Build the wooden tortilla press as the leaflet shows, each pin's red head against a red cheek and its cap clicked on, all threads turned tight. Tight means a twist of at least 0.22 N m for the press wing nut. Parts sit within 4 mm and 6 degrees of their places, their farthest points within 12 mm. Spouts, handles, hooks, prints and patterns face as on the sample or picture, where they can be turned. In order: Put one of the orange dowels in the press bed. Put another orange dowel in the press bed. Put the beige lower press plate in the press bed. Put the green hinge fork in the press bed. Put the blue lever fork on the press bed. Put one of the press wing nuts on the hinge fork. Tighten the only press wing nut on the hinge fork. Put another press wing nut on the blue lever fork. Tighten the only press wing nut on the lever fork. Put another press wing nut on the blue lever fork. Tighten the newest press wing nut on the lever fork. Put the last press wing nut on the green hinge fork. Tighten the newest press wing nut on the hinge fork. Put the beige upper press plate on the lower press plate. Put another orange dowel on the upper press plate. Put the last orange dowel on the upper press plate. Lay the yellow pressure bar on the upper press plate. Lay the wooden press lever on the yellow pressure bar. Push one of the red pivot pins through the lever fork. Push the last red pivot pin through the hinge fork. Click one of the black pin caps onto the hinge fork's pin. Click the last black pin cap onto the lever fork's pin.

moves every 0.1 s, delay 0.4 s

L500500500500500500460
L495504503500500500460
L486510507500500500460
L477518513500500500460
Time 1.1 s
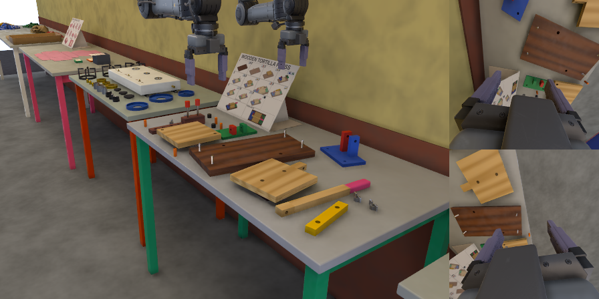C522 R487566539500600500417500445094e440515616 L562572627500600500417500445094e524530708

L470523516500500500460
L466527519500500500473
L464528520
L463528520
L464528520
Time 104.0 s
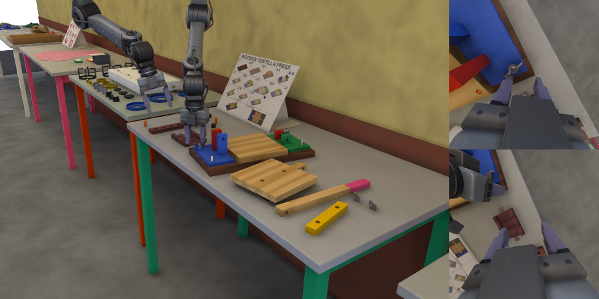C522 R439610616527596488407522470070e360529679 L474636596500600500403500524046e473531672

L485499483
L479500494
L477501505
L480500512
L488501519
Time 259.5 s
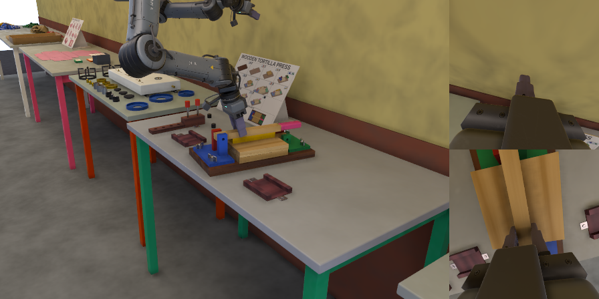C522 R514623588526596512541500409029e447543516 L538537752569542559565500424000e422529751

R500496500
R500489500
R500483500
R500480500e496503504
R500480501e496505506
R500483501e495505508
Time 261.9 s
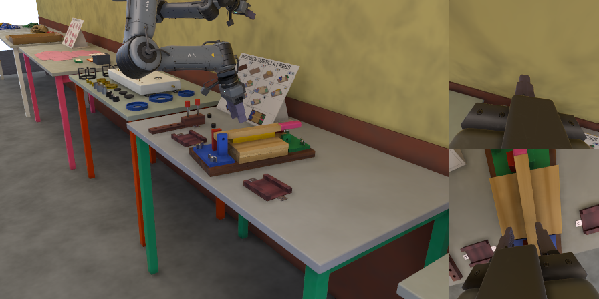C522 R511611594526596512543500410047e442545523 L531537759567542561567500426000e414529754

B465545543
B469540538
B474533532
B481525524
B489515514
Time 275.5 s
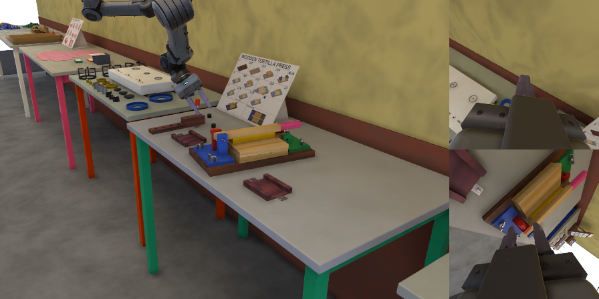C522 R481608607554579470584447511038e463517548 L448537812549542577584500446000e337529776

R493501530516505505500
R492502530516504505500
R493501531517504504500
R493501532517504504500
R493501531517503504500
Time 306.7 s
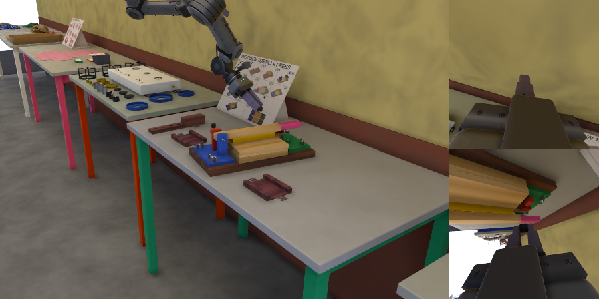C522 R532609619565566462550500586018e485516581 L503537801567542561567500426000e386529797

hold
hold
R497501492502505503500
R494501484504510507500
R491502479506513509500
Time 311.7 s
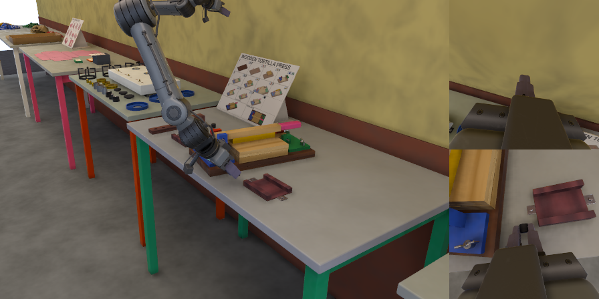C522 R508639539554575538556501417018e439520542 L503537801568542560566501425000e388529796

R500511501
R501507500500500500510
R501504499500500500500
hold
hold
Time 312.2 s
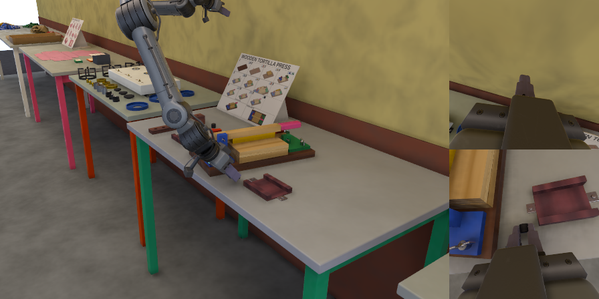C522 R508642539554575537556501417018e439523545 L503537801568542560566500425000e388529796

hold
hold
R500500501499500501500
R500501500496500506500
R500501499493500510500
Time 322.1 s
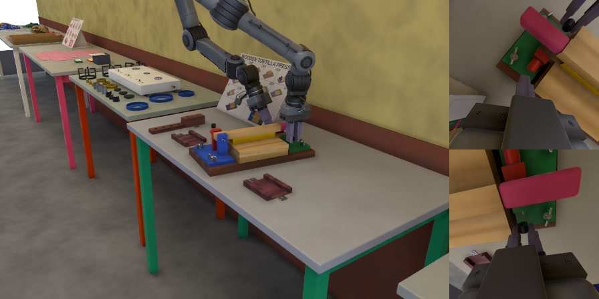C522 R560631588499600500591501541019e503519572 L544631626540586469439500421000e466555709

R500499504500501500500 L503500497500499499500
R500499506 L505501494499499499500
R499500506 L504500493499499499500
R498500504 L502500495
R498500504 L501500497
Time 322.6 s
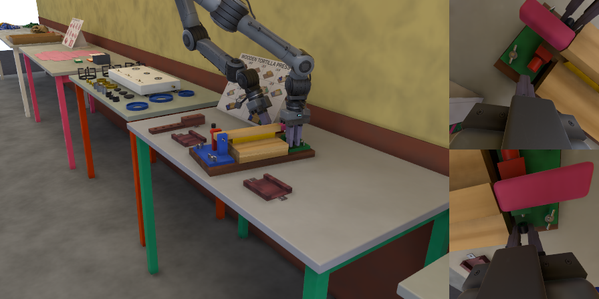C522 R560634588499600499591501541019e503520575 L544633626540586469438500421000e467555709

R498500504 L502500498
R498500506
R498500505
R498500503
hold
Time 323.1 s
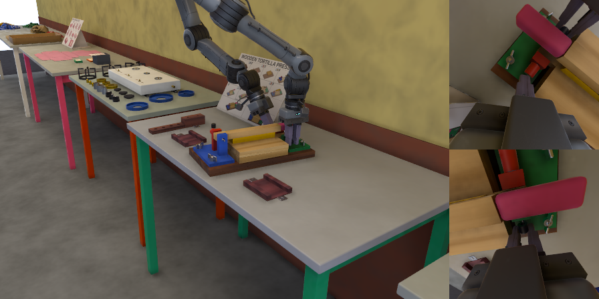C522 R559634591499600499592501540019e503520575 L546634623542585468439500420000e468554706

hold
R499500502 L500500498
R498500504 L501500496
R497500505 L502500494
R497500507 L503500492
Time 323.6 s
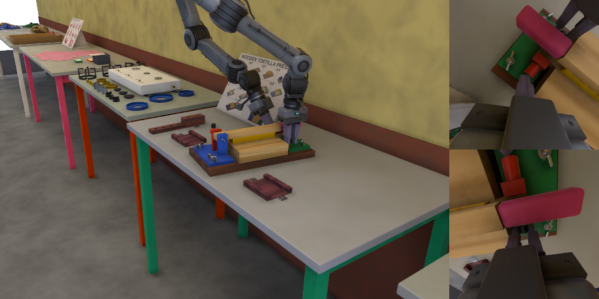C522 R559634593499600499592501540019e502521574 L546634623542585469440500420000e469554705

R496500509 L504500491
R495500510 L504498489
R495500511502499501500
hold
hold
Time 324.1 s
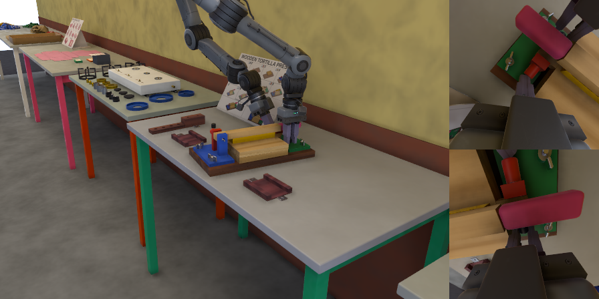C522 R558634593500600498592501539019e502521574 L546634623541586470440501420000e469554704

hold
R497500507 L502498493
R498500504 L500498497
R499500502 L499498499
R500500499 L498499502
R500500498 L497499504
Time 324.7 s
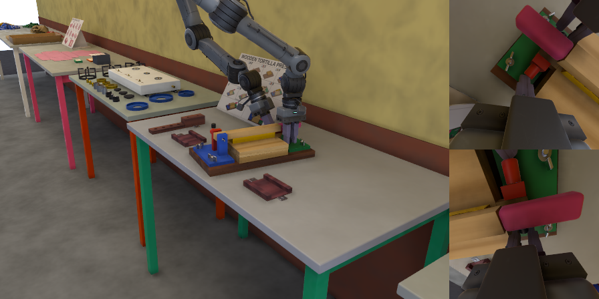C522 R558634594501600496592501539019e502521573 L546634623541586471440501420000e470554703

R501500497 L497500505
hold
L500500501
L500500500
hold
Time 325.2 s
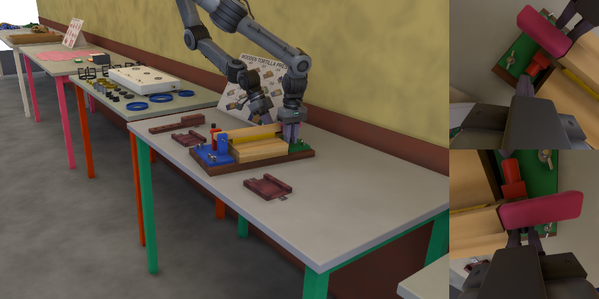C522 R558634594500600499592501540019e502521574 L545633624542585469440500420000e468555706

hold
R500499498
R499499500499500500510
R499500500500500500509
hold
hold
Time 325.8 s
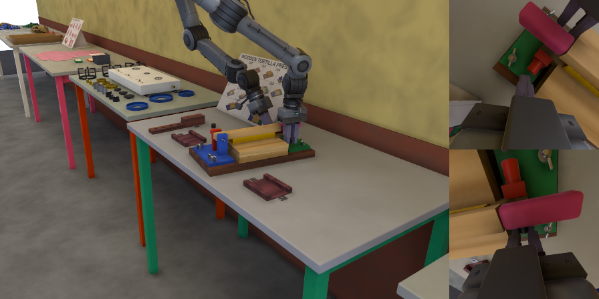C522 R558634594499600500592501540019e502521574 L545634625542585468440500420000e468555707

hold
hold
R501498500 L500498500
R501488498 L499492502
R502476497 L498485504
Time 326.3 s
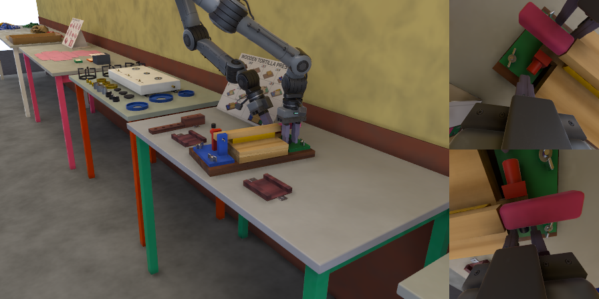C522 R558634593499600499592501540028e502521574 L545634625542585468439500420000e468555707

R502466497 L499475503
R501460499 L500466501
R500464499 L501464500
R500474500 L500467499
R499487500 L500474500
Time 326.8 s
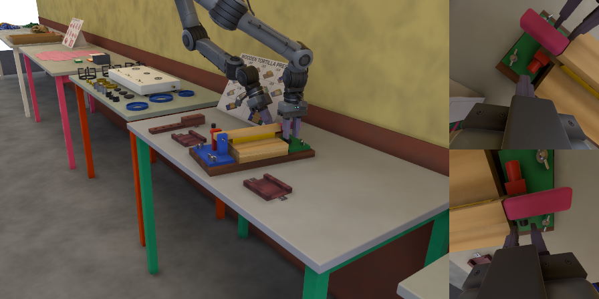C522 R559626593499600499592501540028e502518569 L544629626542585468440500420000e466555709

L500483500
R500500501 L500491500
hold
R500500500
hold
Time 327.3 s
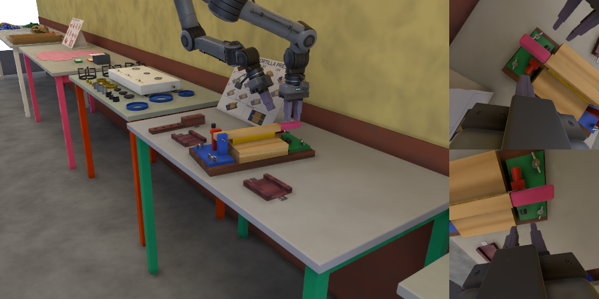C522 R559612592500600499592501540028e502512559 L544611626542585468439500420000e464556713

hold
B498501493
B495504481
B491507467
B488509455
B486511445
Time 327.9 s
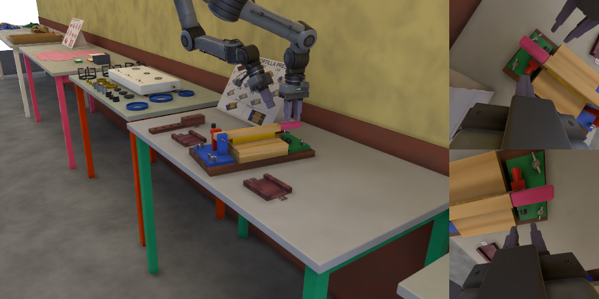C522 R559612592499600499592501540028e502512560 L544610626542585468439500421000e464556713

B484512437
B482513432
B482515428
B482515427
B482514429
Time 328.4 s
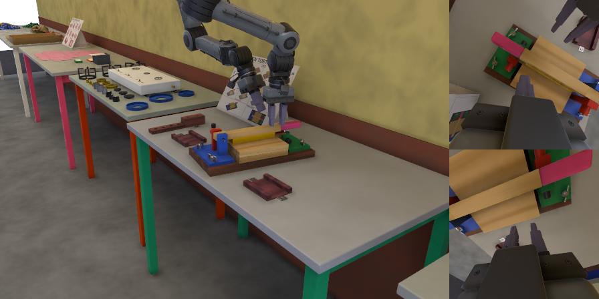C522 R541612578499600499597501524028e483512555 L532610613536585462427500431000e467556712

B483513434
L500500500 B485512440
B487510449
B490508460
B493505472
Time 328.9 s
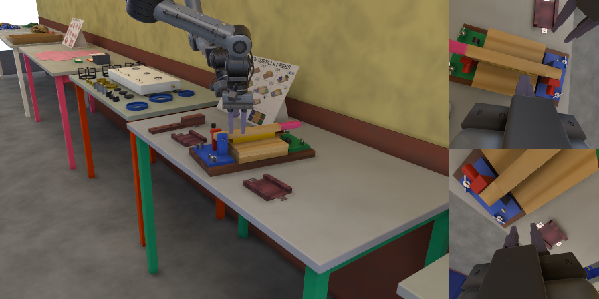C522 R506612559499600500600501497028e444512553 L507610595524585454411500454000e472556709

B496503485
hold
hold
hold
hold
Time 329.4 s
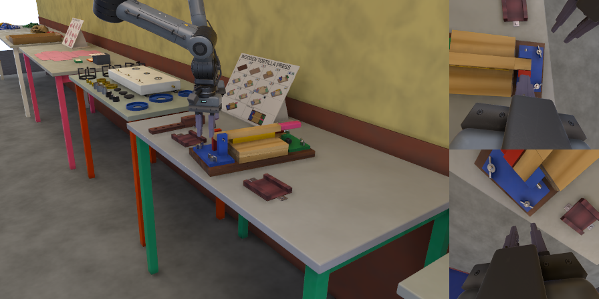C522 R484612554499600500598501481028e419512558 L491610589517585450405500469000e474556706

hold
hold
L499500512499499500540
L498500526498498499500
L498501539498497499500
L498500546497496499500
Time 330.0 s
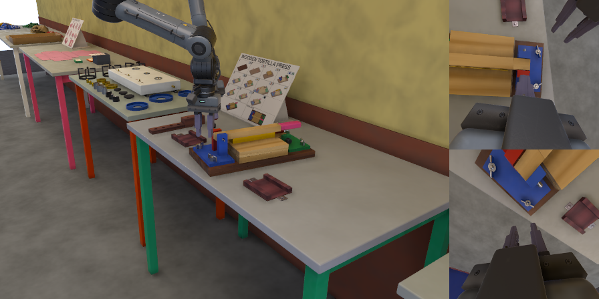C522 R484612554499600500598501481028e418512559 L491610589516585450405500469000e474556706

L497500549497495499500
L497500551497495499500
L497500551497495499500
L497500551497495498500
L497500551497495498500
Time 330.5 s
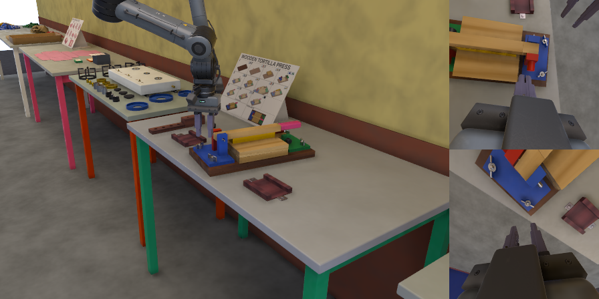C522 R484612554499600500598501481028e418512559 L490610605520583448407500465009e475558724

L497501552497495498500
L497501552497495498500
L497501551497495498500
L498504550497495498500
L498510548498496498500
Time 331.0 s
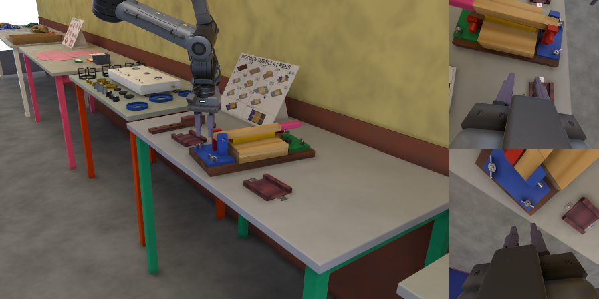C522 R483612554499600500598501481028e418512559 L488610634527579446410500456040e477552752

L498520540498497499500
L498530529498497499500
L499537517e497503498
L499540508500499500500e496509490
L501534502e495510489
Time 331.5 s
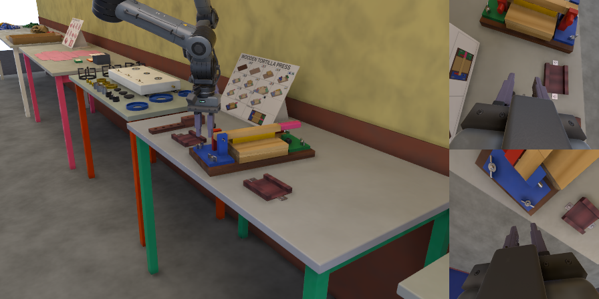C522 R484612554499600500598501481028e418512559 L487612662535575444415501448040e477539774

L499525500
L499513500
hold
hold
hold
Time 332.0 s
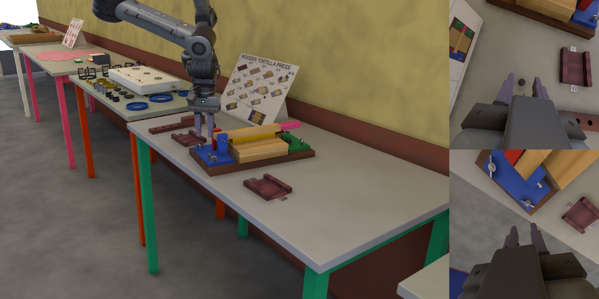C522 R484612554499600500598501481028e418512559 L486631671537574444416500445040e475540774

L500500500
L501505500
L502514499499500500500
L501519498
L501520499499499499500
L501515501
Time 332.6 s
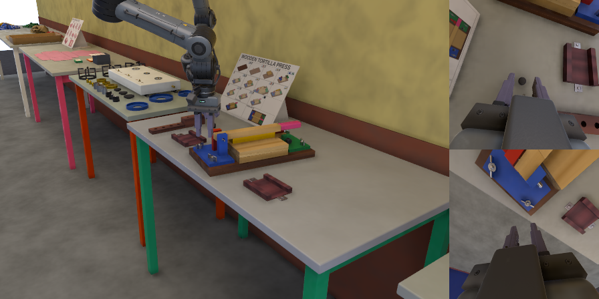C522 R484612554499600500598501481028e418512559 L486634671537574444416500445040e474541772

L500506501500500500500
hold
hold
L499500500500500500460
hold
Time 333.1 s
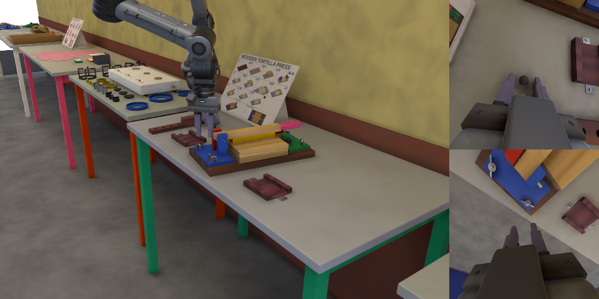C522 R483612554499600500598501481028e418512559 L486643671538573443417500445040e472545768

hold
hold
hold
hold
hold
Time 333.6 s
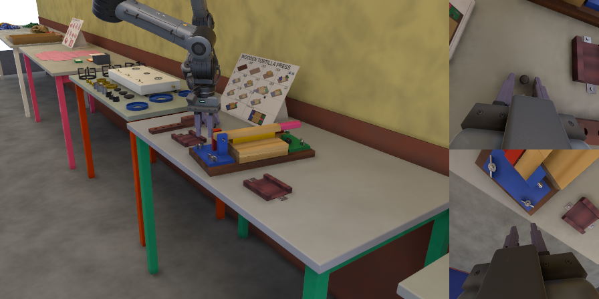C522 R483612554499600500598501481028e418512559 L486643671538573443417500445040e472545768

hold
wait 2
L500488500
L500475500
L501463501501500500500
L501454500e512484518
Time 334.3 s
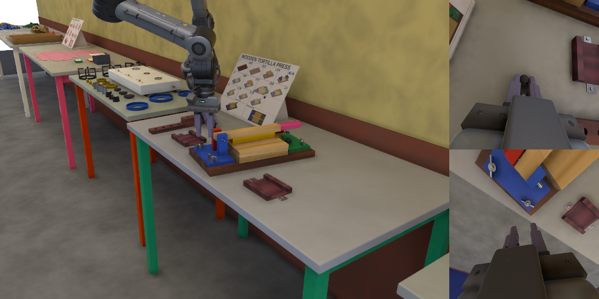C522 R484612554499600500598501481028e418512559 L486643671538573443417500445019e472545768

L502451500
L507452498501499501500
L520459493501496501500
L533468487501494501500
L542480483502493501500
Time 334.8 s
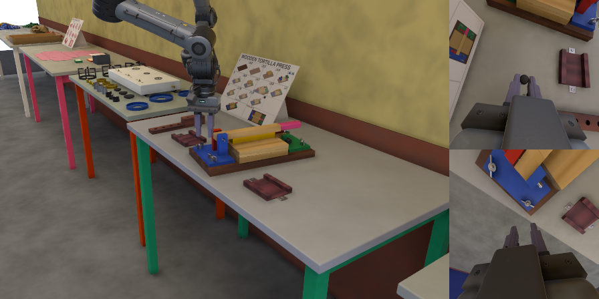C522 R484612554499600500598501481028e418512559 L487625671537574444417500445019e475539775

L546490481502492501500
L548494481502491502500
L548494481502491502500e517508481
L548494482502491502500
L548495482502491502500
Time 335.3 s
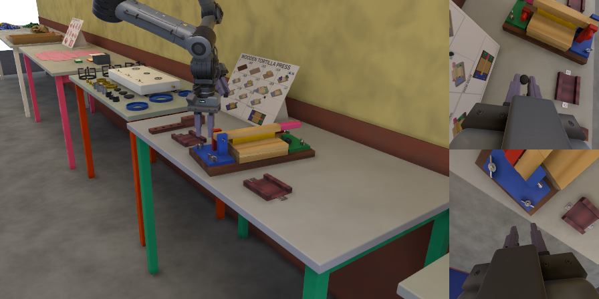C522 R484612554499600500598501481028e418512559 L502607665541576450422500437019e482535777

L547495482502491502500
L547494481501491502500
L547494481501491502500
L546494482502492502500
L545494483502492502500
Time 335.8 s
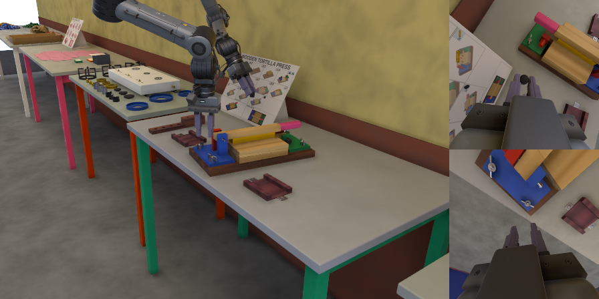C522 R484612554499600500598501481028e418512559 L529604655546579460435500424019e490541765

L543494484501492502500
L533495486501493502500
L523497491501495501500
L512499496
L504499499
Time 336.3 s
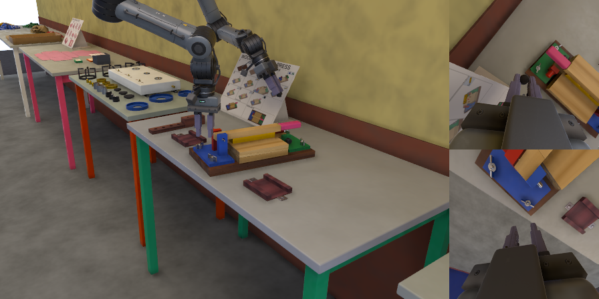C522 R484612554499600500598501481028e418512559 L555601645549582471448500415019e491550745

hold
hold
L500489500499501499500
L500477500499502498500e500499504
L500466500499503498500e499500503
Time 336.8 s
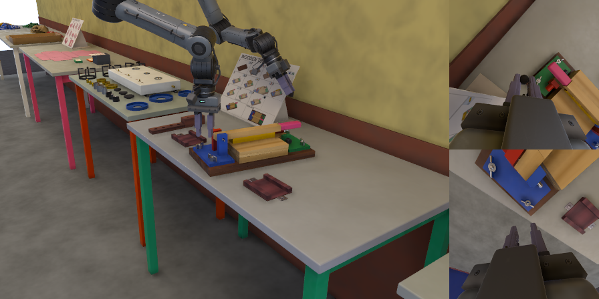C522 R483612554499600500598501481028e418512559 L564600641549583474453500412019e494551735

L501458499498504497500e495503499
L501456499498504496500
L500458499498504496500
L501466499498504497500
L501477499
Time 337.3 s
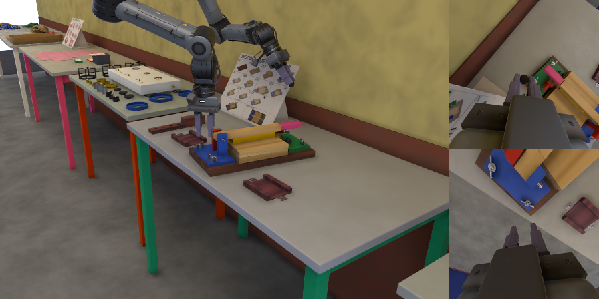C522 R484612554499600500598501481028e418512559 L564588641551581471450500413019e494551736

L500488500
L500496500
hold
hold
hold
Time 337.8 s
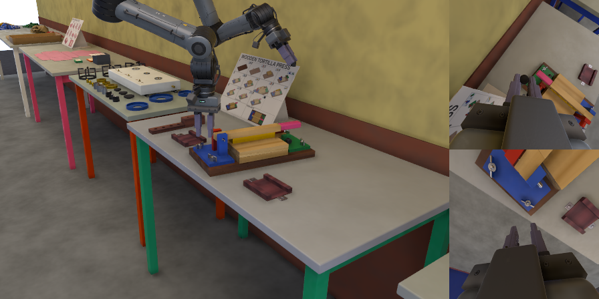C522 R483612554499600500598501481028e418512559 L564569640553577465445500417019e489554731

hold
L500500499
hold
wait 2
B501500498
B502502493
